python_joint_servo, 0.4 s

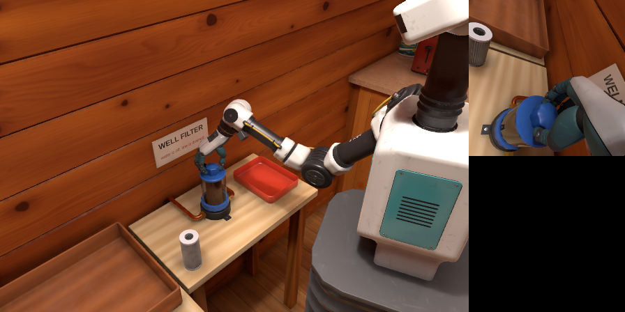R joints 33 13 85 35 -88 -38, 572 -248 195, 1 -1 -100, 75 66 0, 38, tips 16 21 124, 22 74 126, 4 74 125, -12 67 121, -28 70 109. Torso joints 445. Base. Camera 59 612 956, 36 -73 -58, -91 -42 -4
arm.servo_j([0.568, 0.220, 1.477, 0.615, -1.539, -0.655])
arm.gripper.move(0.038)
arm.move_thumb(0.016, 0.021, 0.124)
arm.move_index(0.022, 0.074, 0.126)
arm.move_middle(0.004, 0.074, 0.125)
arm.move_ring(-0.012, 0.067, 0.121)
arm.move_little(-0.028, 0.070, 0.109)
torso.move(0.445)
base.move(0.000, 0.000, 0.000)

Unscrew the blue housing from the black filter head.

arm.servo_j([0.883, 0.231, 0.957, 0.823, -1.822, -1.448])
arm.gripper.move(0.023)
arm.move_thumb(0.017, 0.052, 0.114)
arm.move_index(0.021, 0.054, 0.121)
arm.move_middle(0.005, 0.062, 0.122)
